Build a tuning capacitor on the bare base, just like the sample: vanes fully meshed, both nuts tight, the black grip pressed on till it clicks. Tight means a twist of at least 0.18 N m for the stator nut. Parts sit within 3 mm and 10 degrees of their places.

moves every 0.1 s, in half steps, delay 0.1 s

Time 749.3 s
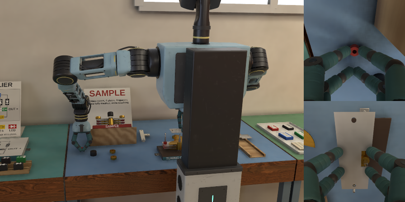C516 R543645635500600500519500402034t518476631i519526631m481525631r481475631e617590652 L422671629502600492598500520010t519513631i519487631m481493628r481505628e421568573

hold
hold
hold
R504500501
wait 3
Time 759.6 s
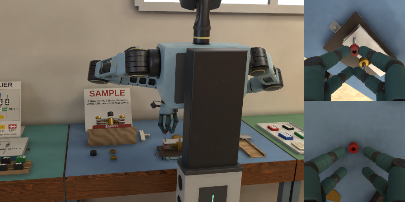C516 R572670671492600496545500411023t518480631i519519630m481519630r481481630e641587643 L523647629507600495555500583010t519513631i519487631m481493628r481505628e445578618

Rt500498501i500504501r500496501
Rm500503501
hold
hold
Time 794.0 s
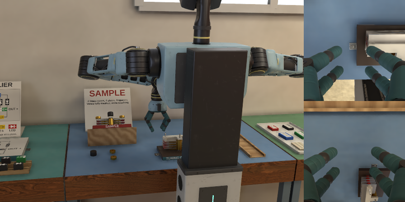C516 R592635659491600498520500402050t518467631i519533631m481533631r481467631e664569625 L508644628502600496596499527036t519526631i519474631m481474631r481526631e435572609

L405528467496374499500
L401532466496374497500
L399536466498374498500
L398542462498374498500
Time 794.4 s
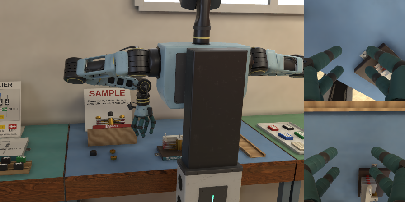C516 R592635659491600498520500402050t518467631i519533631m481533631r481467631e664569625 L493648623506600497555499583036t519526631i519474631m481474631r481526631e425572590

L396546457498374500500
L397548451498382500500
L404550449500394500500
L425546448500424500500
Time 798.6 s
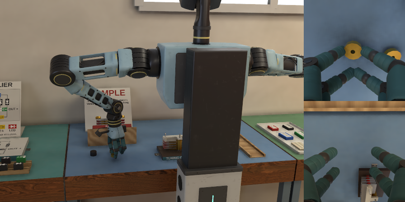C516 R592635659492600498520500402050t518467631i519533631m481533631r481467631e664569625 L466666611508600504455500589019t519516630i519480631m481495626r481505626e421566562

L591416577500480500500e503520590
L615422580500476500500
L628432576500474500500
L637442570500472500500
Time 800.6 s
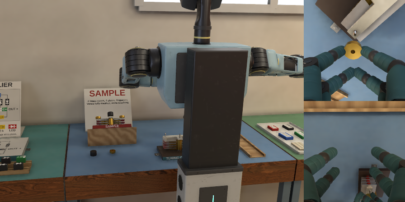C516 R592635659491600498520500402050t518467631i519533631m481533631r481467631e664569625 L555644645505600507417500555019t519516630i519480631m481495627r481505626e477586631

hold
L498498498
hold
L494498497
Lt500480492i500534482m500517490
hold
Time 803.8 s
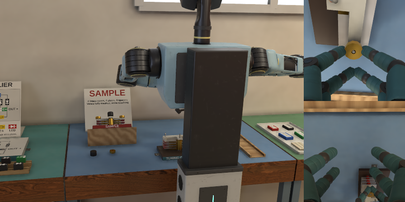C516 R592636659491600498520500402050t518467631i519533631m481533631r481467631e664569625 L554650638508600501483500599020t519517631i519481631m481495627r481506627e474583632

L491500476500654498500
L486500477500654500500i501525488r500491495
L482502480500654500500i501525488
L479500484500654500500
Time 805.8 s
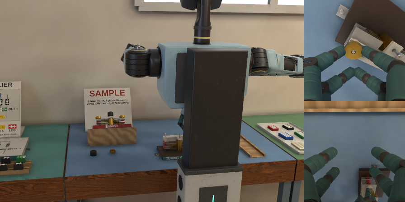C516 R592636659491600498520500402050t518467631i519533631m481533631r481467631e664569625 L547650641495600507417500444020t519516631i519481631m481494627r481506627e481562637

L506500501502566500500i501526488
Li501526488
Li501526488
L498502500i501526488
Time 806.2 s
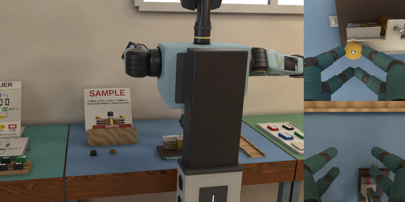C516 R592636659491600498520500402050t518467631i519533631m481533631r481467631e664569625 L549650641499600509401500487020t518516631i519480631m481494627r481506627e481560637

hold
hold
L498498498
hold
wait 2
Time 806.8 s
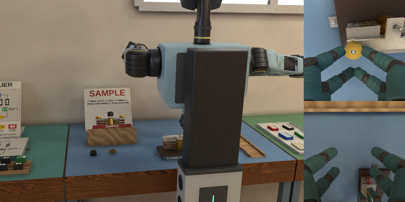C516 R592636659491600498520500402050t518467631i519533631m481533631r481467631e664569625 L549650642499600509401500488020t518516631i519480631m481494627r481506627e482560637

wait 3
Lm500509495r500492495
Lt500489496i500519493m500506497r500494497
L496500497500498500500t500497499i500506498m500501499r500499499
L496502499500492500500t500501500i500499500m500497500r500503500
L494500497500470500500t500504500i500497500m500495500r500505500
L493498495500444500500t500506500i500495500m500492501r500508501
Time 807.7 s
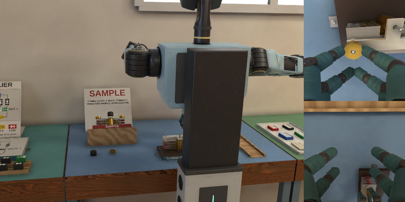C516 R592635659491600498520500402050t518467631i519533631m481533631r481467631e664569625 L549650641499600509401500487022t518517631i519479631m481493627r481507627e482560637

L487496491500406500500t500509500i500492500m500486503r500513503
L484496487500376500500t500506500i500494500m500486504r500513504
L483498484500356500500t500503500i500499500m500489503r500511503
L485500481500350500500i500503500
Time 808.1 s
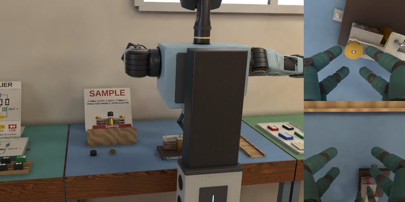C516 R592636659491600498520500402050t518467631i519533631m481533631r481467631e664569625 L547650641495600507416500446037t518525631i519472631m481482629r481518629e481561637

L490500478502346500500t500499500i500503500m500496501r500504501
L492500476502346500500r500502501
L497500475502346500500m500499500
L503498476500346500500
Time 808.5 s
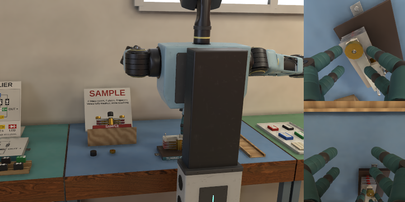C516 R592635659491600498520500402050t518467631i519533631m481533631r481467631e664569625 L545650638491600501484500401035t518525631i519474631m481475631r481525631e480565637

L507500477500346500500
L512498480500344500500
L514500482500344500500
L517500485500344500500
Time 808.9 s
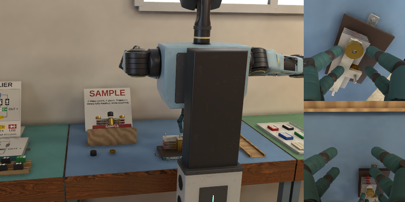C516 R592635659491600498520500402050t518467631i519533631m481533631r481467631e664569625 L546650634493600494564500423034t518525631i519475631m481475631r481525631e478570636

L518500489502346500500
L522500494502346500500
L520500500500346500500
L520500504500344500500
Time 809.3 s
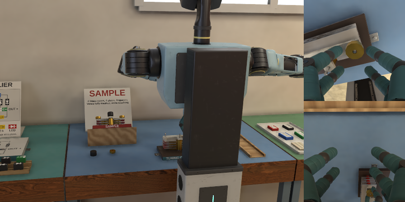C516 R592635659491600498520500402050t518467631i519533631m481533631r481467631e664569625 L550650632500600492600500499034t518525631i519475631m481475631r481525631e476574635

L518500510500344500500
L516500513500346500500
L511498516500346500500
L506498520502346500500
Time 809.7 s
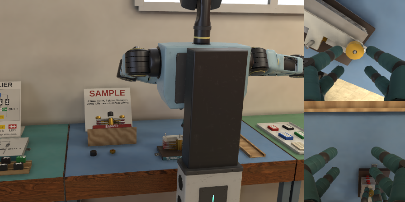C516 R592635659491600498520500402050t518467631i519533631m481533631r481467631e664569625 L553650634506600494566500575034t518525631i519475631m481475631r481525631e475579633

L502500519502344500500
L498500520502344500500
L492500519500344498500
L489500516500350498500e496528487
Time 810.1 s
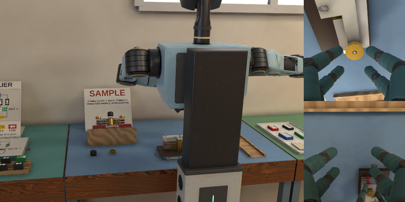C516 R592635659491600498520500402050t518467631i519533631m481533631r481467631e664569625 L554650638508600501485500599034t518525631i519475631m481475631r481525631e474583631

L487500514500372498500
L488500510502400500500
L493500505502438500500
hold
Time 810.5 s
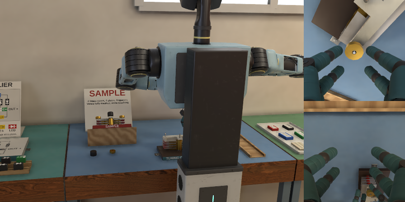C516 R592635659491600498520500402050t518467631i519533631m481533631r481467631e664569625 L552650640506600506422500563034t518525631i519475631m481475631r481525631e473588629

hold
L498498498500498500500
hold
Lt500498500i500502500m500501500r500498500
Lt500487500i500512500m500512500r500487500
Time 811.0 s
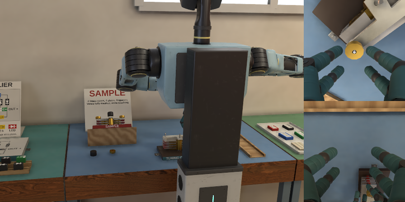C516 R592636659491600498520500402050t518467631i519533631m481533631r481467631e664569625 L552650641504600508414500552034t518525631i519475631m481475631r481525631e474589629

L498500498500502500500i500512500
Lt500489500i500512500m500512500r500488500
L498500498500504500500t500496498i500506498m500503499r500497498
L501500496500518500500t500491495i500515493m500508495r500491495
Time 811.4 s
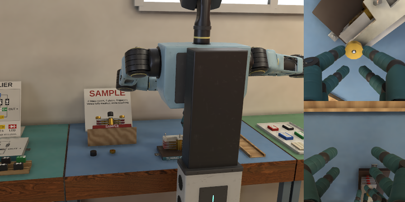C516 R592635659491600498520500402050t518467631i519533631m481533631r481467631e664569625 L552650641504600508415500552022t518518633i519480633m481485631r481514631e474588629

L504500493500540500500t500485492i500523488m500514491r500485491
L506500489500574500500i500524489m500515492r500485492
L509498483500610500500t500483493i500525489m500512494r500488494
L508498479500636500500m500510496
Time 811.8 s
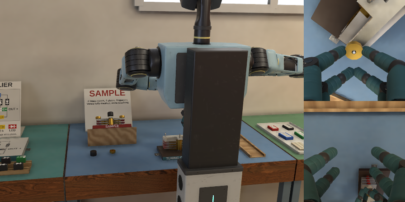C516 R592636659491600498520500402050t518467631i519533631m481533631r481467631e664569625 L553650640505600506426500567020t518517631i519481631m481493626r481505626e474587629

L505498474500648500500
L501498474500652500500
L497498473500654500500
L491498474498656500500
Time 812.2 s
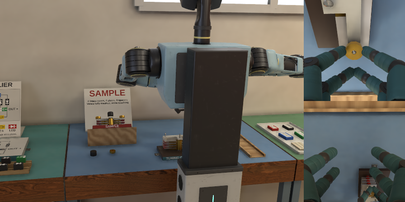C516 R592636659491600498520500402050t518467631i519533631m481533631r481467631e664569625 L554650637508600501494499600020t518517631i519481631m481494627r481505627e474583632

L487498475498656500500
L482498480498656500500
L479498484500654500500
L476498487500654500500
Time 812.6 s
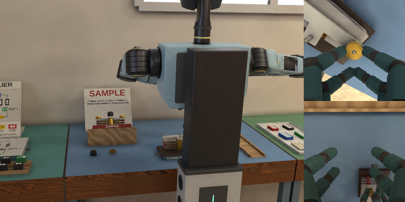C516 R592636659491600498520500402050t518467631i519533631m481533631r481467631e664569625 L553650634506600494572500569020t519518631i519482631m481494627r481505627e475578633

L475498491500654500500
L474498497500654500500
L475498503500654500500
L476498508500656500500
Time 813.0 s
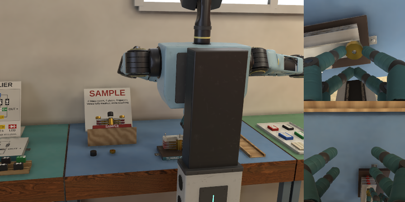C516 R592636659491600498520500402050t518467631i519533631m481533631r481467631e664569625 L549650632499600491600500491020t519518631i519482631m481494627r481505627e476574635

L477498512500656500500
L483498515500656500500
L486498518500654500500
L492498521502654500500
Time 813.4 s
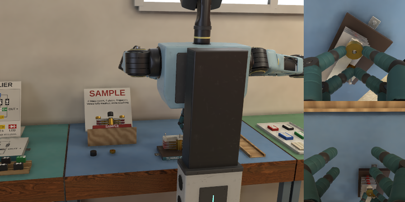C516 R592636659491600498520500402050t518467631i519533631m481533631r481467631e664569625 L546650634493600495558500418020t519517631i519481631m481494627r481505627e478569636

L496498522502654500500
L500498520500656500500
L506498520500656500500
L511498516500656500500
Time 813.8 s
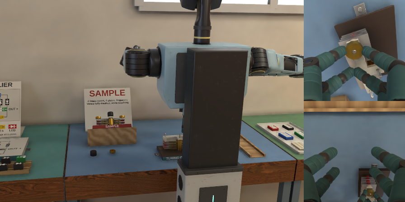C516 R592635659491600498520500402050t518467631i519533631m481533631r481467631e664569625 L545650638492600502476500403020t519517631i519481631m481494627r481505627e480565636

L514498513500654500500
L515498509500640500500
L513498505500616500500
L510498502500580500500
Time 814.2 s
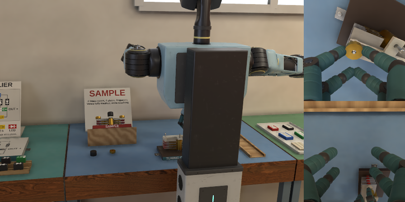C516 R592636659491600498520500402050t518467631i519533631m481533631r481467631e664569625 L548650641496600507411500454020t519517631i519481631m481494627r481505627e481562637

L504498499500546500500
hold
hold
L498498498
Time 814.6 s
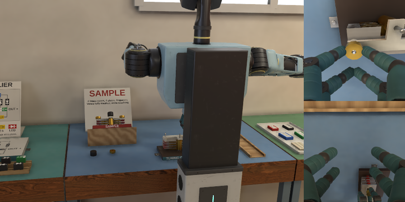C516 R592636659491600498520500402050t518467631i519533631m481533631r481467631e664569625 L549650641499600508401500488020t519517631i519481631m481494627r481505627e482561637

hold
Lt500488496i500518493m500507497r500493497
L498498498500498500500t500497499i500505498m500502499r500498499
L496498497500490500500t500501500i500499500m500499500r500501500
L494498497500470500500t500503500i500497500m500497500r500503500
L491498496500444500500t500505500i500495500m500493501r500507501
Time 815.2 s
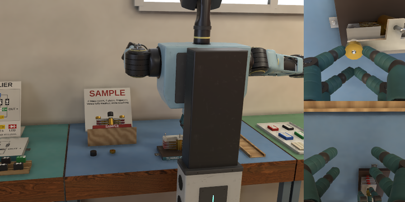C516 R592635659491600498520500402050t518467631i519533631m481533631r481467631e664569625 L549650641499600508401500487023t519518631i519480631m481493627r481506627e482561637

L487498493500410500500t500508500i500493500m500487503r500513503
L484498489500382500500t500506500i500495500m500487503r500514503
L483500484502362500500t500502500i500499500m500489503r500512503
L483500480502354500500m500493502
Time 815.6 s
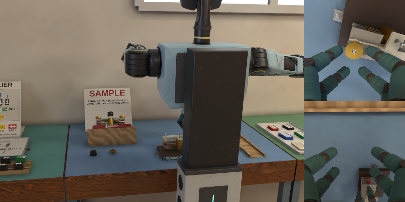C516 R592636659491600498520500402050t518467631i519533631m481533631r481467631e664569625 L547650641495600507415500448036t519526631i519474631m481483629r481517629e481562637

L488500479502350500500m500495501r500505501
L492500478500350500500
L496500477500350500500
L501500476500350500500e493520496
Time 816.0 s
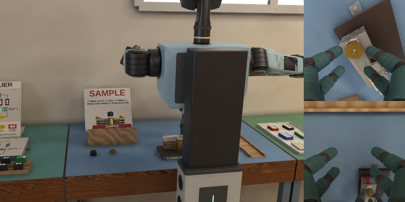C516 R592635659491600498520500402050t518467631i519533631m481533631r481467631e664569625 L545650638491600502480500402035t519525631i519474631m481476631r481524631e479566636

L505500476500350500500
L510498480500350500500
L514498482500350500500
L515498485500350500500
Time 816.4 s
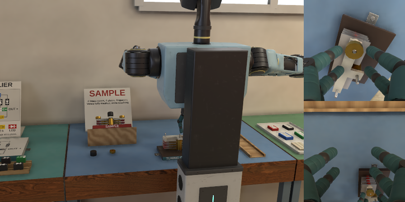C516 R592636659491600498520500402050t518467631i519533631m481533631r481467631e664569625 L546650634493600495559500419034t519525631i519475631m481475631r481525631e478569636

L519500487500352500500
L520500492500352500500
L521500498500350500500
L520500502500350500500
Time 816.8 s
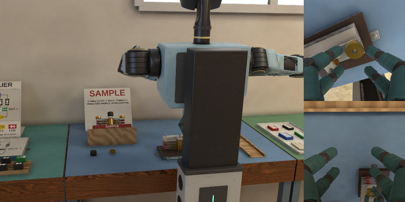C516 R592636659491600498520500402050t518467631i519533631m481533631r481467631e664569625 L549650632499600491599500489034t519525631i519475631m481475631r481525631e476573635

L517500507500350500500
L517500509500350500500
L513500515500350500500
L511500516500350500500
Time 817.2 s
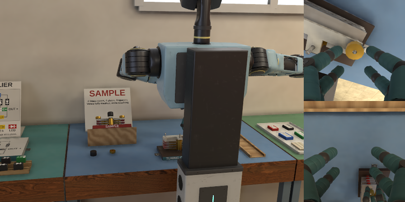C516 R592636659491600498520500402050t518467631i519533631m481533631r481467631e664569625 L553650634506600493575500566034t519525631i519475631m481475631r481525631e475578633

L504498519500350500500
L500498518500350500500
L497500518500350500500
L493500517502350500500
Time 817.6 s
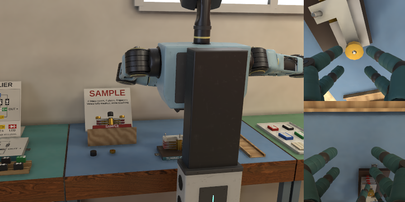C516 R592636659491600498520500402050t518467631i519533631m481533631r481467631e664569625 L554650637509600500501500600034t519525631i519475631m481475631r481525631e474582632

L489500516502350500500e498530487
L485500515502356500500e500528488
L484500511500376500500e500524490
L487500506500402500500
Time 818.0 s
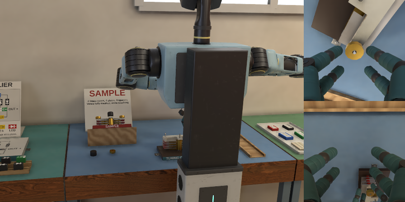C516 R592636659491600498520500402050t518467631i519533631m481533631r481467631e664569625 L553650640506600506427500568034t519525631i519475631m481475631r481525631e474587630

L489500502500440500500
hold
hold
L498498498
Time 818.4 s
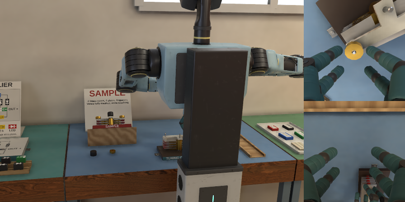C516 R592635659491600498520500402050t518467631i519533631m481533631r481467631e664569625 L551650641503600508405500532034t519525631i519475631m481475631r481525631e474590628

hold
Lt500499500i500502500m500501500r500499500
Lt500488500i500513500m500512500r500488500
L500500498500502500500
Lt500488500i500512500m500512500r500488500
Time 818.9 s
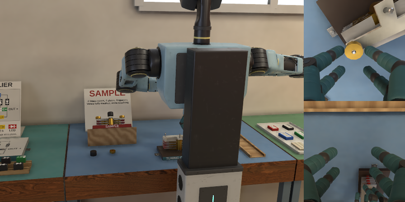C516 R592635659491600498520500402050t518467631i519533631m481533631r481467631e664569625 L551650641503600508405500531025t519520631i519479632m481480631r481520631e474590628

Lt500497498i500507497m500503498r500497498
L501500496500516500500t500492495i500516492m500508495r500492495
L505500495500538498500t500486493i500524488m500515492r500486492
L508498491500574498500i500524489m500515493r500486493
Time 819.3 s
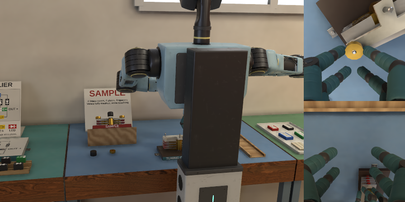C516 R592636659491600498520500402050t518467631i519533631m481533631r481467631e664569625 L551650641503600508406500535023t519519631i519480632m481489629r481511629e474590628

L511498488500606498500t500483494i500524490m500512495r500488495
L511498484500632500500t500485495i500522491m500507497r500493497
L512498482500644500500t500484494i500523490m500508496r500491496
L508498479500648500500
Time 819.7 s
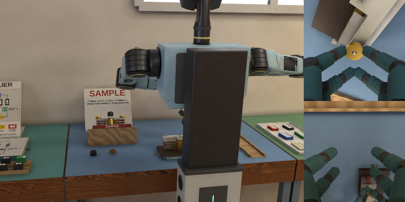C516 R592635659491600498520500402050t518467631i519533631m481533631r481467631e664569625 L553650639507600505441500580021t519518631i519482631m481494627r481506627e474587630

L505498476500648500500
L499498475500650498500
L495498475500650498500
L491498476500650500500
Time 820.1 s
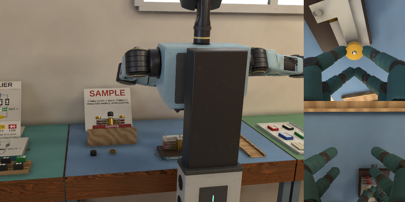C516 R592636659491600498520500402050t518467631i519533631m481533631r481467631e664569625 L554650636508600498519500598020t519518631i519482631m481494627r481506627e474582632

L486498479500650500500
L483498482500650500500
L478498486500650500500
L478498489500650500500
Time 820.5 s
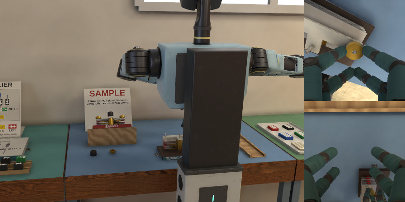C516 R592636659491600498520500402050t518467631i519533631m481533631r481467631e664569625 L552650633504600493586500552020t519518631i519482631m481494627r481506627e475577634

L477498493500650500500
L476498499500648500500
L477498504500648500500
L478498508500650500500
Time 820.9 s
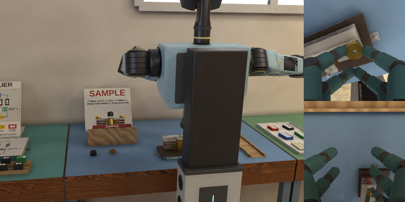C516 R592636659491600498520500402050t518467631i519533631m481533631r481467631e664569625 L548650633498600492596500472020t519518631i519482631m481494627r481506627e477573635

L482498511500650500500
L485498515500650500500
L488498518500650500500
L492498519500650500500
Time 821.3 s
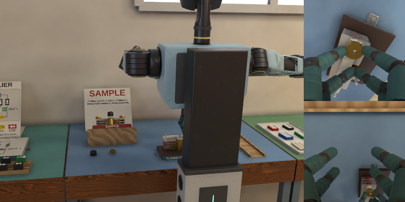C516 R592636659491600498520500402050t518467631i519533631m481533631r481467631e664569625 L546650635492600496544500410020t519518630i519482631m481494627r481506627e478569636

L496498520500650500500
L502498519500650500500
L507498518500650500500
L511498516500650500500t499485494i501523490
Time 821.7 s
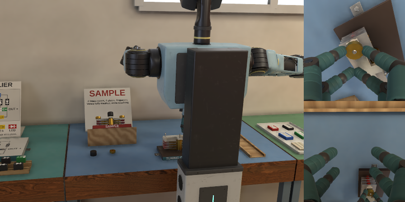C516 R592636659491600498520500402050t518467631i519533631m481533631r481467631e664569625 L546650639492600503463500407020t519518630i519482631m481494627r481506627e480565637

L514498513500650500500i501523490
L515498509500634500500i501523490
L513498505500612500500i501524490
L508498502500578498500i501524490
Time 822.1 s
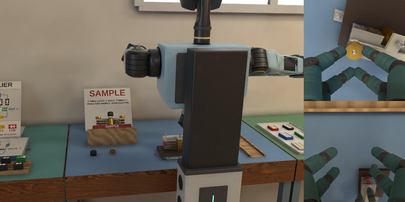C516 R592635659491600498520500402050t518467631i519533631m481533631r481467631e664569625 L548650641496600508408500462020t519518630i519482631m481494627r481506627e481562637

Li501523490
Li501524490
L498498498500506500500i501524490
Li501524490
